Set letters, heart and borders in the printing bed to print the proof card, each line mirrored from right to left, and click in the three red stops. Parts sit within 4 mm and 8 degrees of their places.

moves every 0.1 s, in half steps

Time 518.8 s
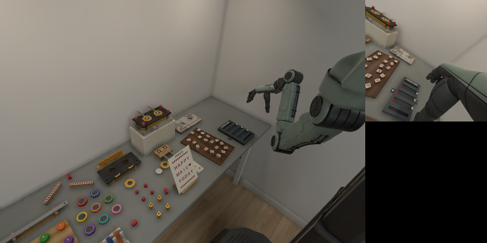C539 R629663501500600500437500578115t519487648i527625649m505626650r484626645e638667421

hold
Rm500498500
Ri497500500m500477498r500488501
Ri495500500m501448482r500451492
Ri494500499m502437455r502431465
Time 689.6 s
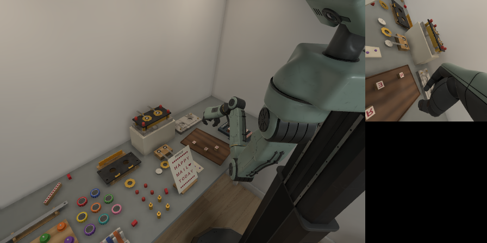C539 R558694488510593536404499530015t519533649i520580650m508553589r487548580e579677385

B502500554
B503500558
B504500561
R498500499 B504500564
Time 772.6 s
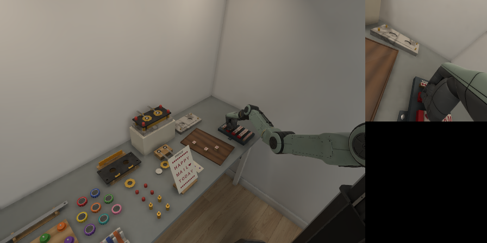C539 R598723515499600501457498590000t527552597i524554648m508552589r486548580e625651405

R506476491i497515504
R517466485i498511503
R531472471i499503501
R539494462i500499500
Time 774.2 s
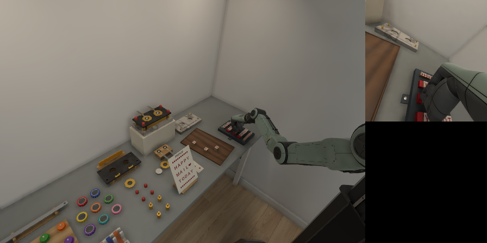C539 R606724508499600503457497590000t527551597i524550646m508552589r486548580e629658397

R505520483i498511504
R502498488i498512504
R504476490i498512503
R515466482
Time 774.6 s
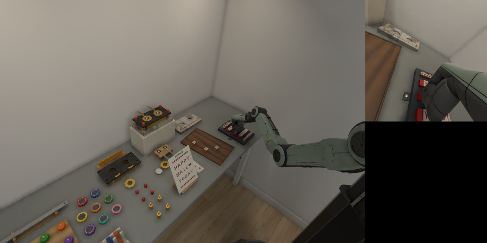C539 R607721506500600500457500590000t527552597i523561650m508552589r486548580e629661395

R531470471i500499500
R537492462i500497499
R534510465
R521524481
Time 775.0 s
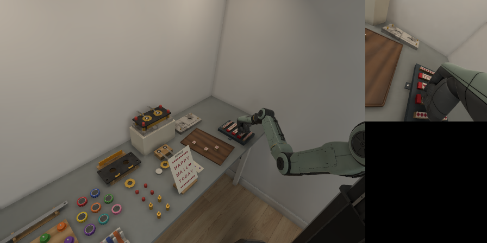C539 R615719499500600501457499590000t527553597i523558649m508552589r486548580e632666388

R507528495
R500524500
R498522500
R500532498i500498499
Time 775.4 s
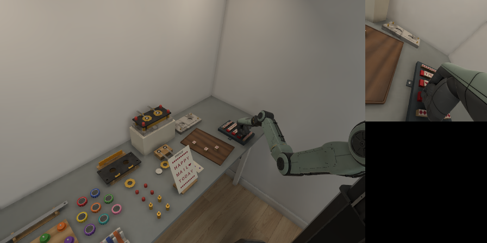C539 R615723499500600501457499590000t527553597i523556648m508552589r486548580e633666387

R501548496i500499500
R501558492
R502564488
R503566484i499507503
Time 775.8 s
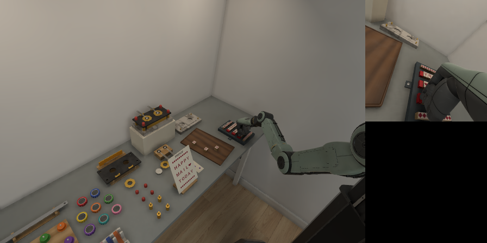C539 R614724501499600503457496590000t527551597i525548645m508552589r486548580e633665389

R503562482
R503542480
R503520482i498510504
R502498488i498511503
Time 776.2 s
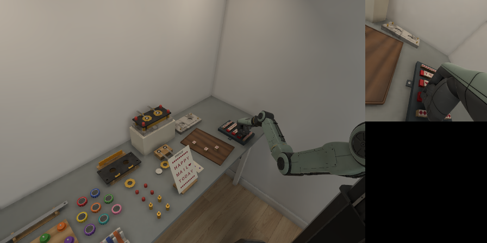C539 R615723499499600501457499590000t527552597i524555648m508552589r486548580e633666388

R505476495i498511503
R532464515i499506502
R561464533
R573478538i501496499
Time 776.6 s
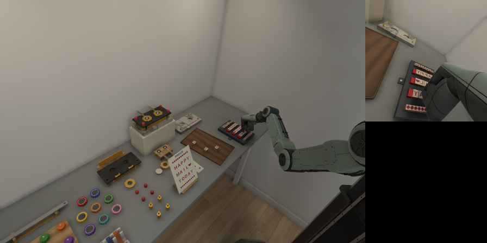C539 R622717502500600501457500590000t527553597i522564651m508552589r486548580e635664391

R567490537i501494498
R556494532
R545494524
R532496513i500499500
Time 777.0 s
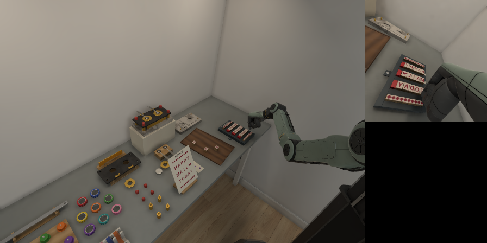C539 R635715510500600500457500590000t527553597i523558649m508552589r486548580e641657399

R519498509i500499500
R509500506i500499500
Ri500501500
Ri500501500
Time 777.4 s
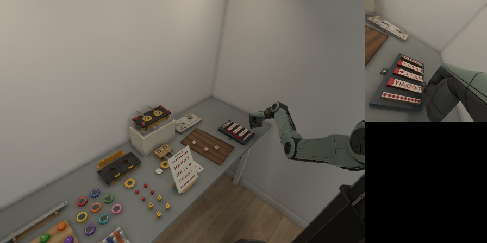C539 R637715511500600500457500590000t527552597i523557649m508552589r486548580e643656400

Ri500501500
hold
hold
R498476500
R494448497
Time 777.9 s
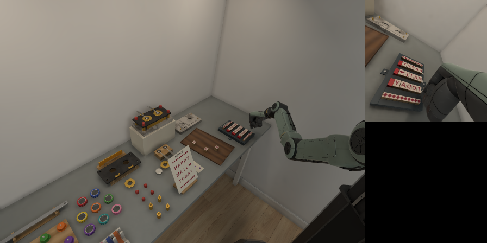C539 R637713510500600500457500590000t527552597i524556648m508552589r486548580e642656400

R492422497498500500500
R491410494
R492416497500500500500
R492440497
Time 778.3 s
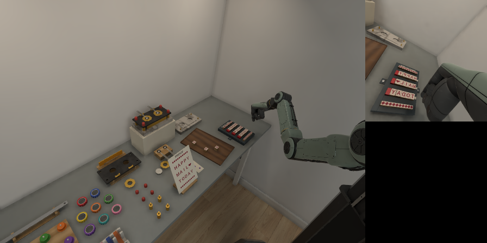C539 R635696510501600501457500590000t527552597i524556648m508552589r486548580e642655401

R496470497
hold
R500500500
hold
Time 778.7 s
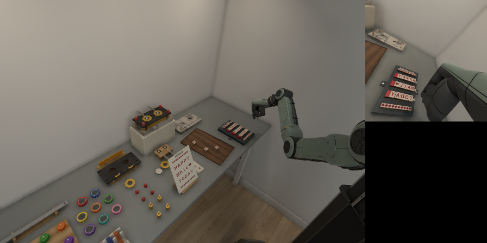C539 R635692509500600500457500590000t527552597i524556648m508552589r486548580e642655401

hold
hold
Rt500501502i499506502m500500501
Rt499499519i498522505m500501513r500499506
Rt496480544i499543505m498517540r499503531
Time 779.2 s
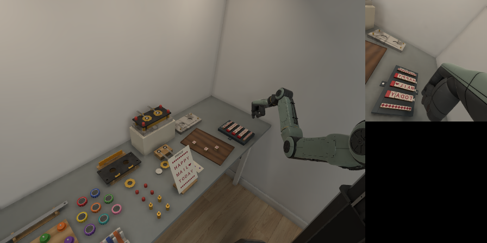C539 R635692509500600500457500590000t527552610i522570652m508552600r486547585e642655401

Rt493446547i502556500m497544554r498527557
Rt494442528i504542498m498568541r498569555
Rt497458505i505529495m500547517r499566530
Rt499482498m501527501r500546505
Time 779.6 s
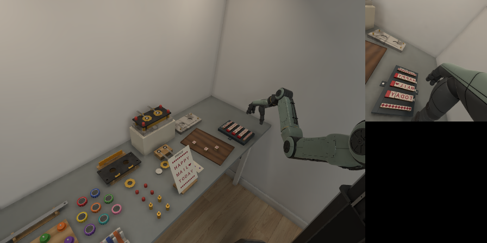C539 R635692509500600500457500590109t520491648i527622650m505617650r484613647e642655401

Rm500511499r500519498
hold
Rt500499500
hold
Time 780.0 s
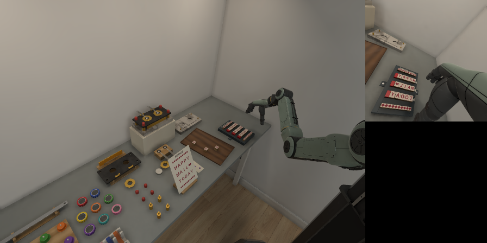C539 R635692509500600500457500590115t519487647i527625649m505625649r484626645e642655401

hold
hold
hold
hold
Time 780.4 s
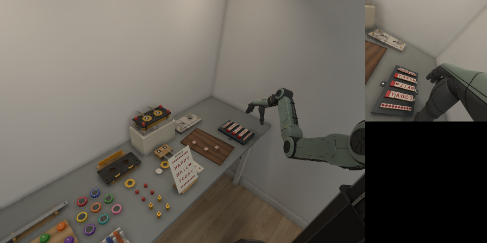C539 R635692509500600500457500590115t520487647i527625649m505625649r484626645e642655401

hold
hold
hold
hold
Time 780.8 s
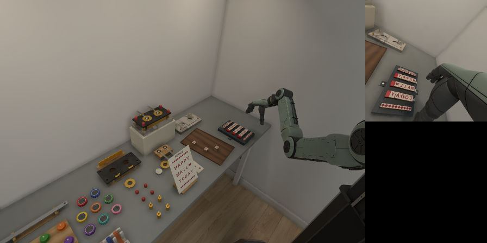C539 R635692509500600500457500590115t520487647i527625649m505625649r484626645e642655401

done
